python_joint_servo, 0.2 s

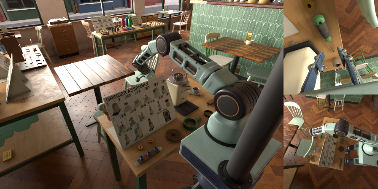R joints 2 68 -3 60 -36 58 -69, 660 -196 92, -4 -54 -84, 100 -6 -1, 48. Torso joints 422. Base. Camera -136 486 734, 68 -46 -57, -58 -82 -3
arm.servo_j([0.043, 1.193, -0.052, 1.048, -0.634, 1.010, -1.198])
arm.gripper.move(0.048)
torso.move(0.422)
base.move(0.000, 0.000, 0.000)

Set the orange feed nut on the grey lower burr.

arm.servo_j([0.146, 1.204, -0.023, 0.932, -0.580, 1.081, -1.289])
